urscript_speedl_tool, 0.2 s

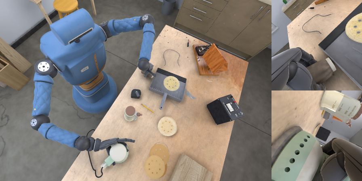R -11 839 -18, 70 26 -66, 69 -1 72, 70, tips 16 -19 120, 26 76 128, 6 60 124, -21 133 108. L 151 895 531, -7 99 -12, -50 -14 -86, 32, tips 17 -23 123, 26 -72 125, 6 -70 124, -15 -72 121. Camera 919, 7 91 40, 100 -7 0

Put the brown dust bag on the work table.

speedl(in_tool([0.000, 0.000, 0.000, 0.00, 0.00, 0.00]), a=5) # right
rq_move(108) # right
set_thumb([0.000, 0.000, 0.000]) # right
set_index([0.000, 0.000, 0.000]) # right
set_middle([0.000, 0.000, 0.000]) # right
set_ring([0.000, 0.000, 0.000]) # right
speedl(in_tool([0.000, 0.000, 0.000, 0.00, 0.00, 0.00]), a=5) # left
rq_move(211) # left
set_thumb([-0.004, 0.024, 0.005]) # left
set_index([0.000, -0.008, -0.001]) # left
set_middle([0.000, -0.005, 0.005]) # left
set_ring([-0.001, 0.011, 0.002]) # left
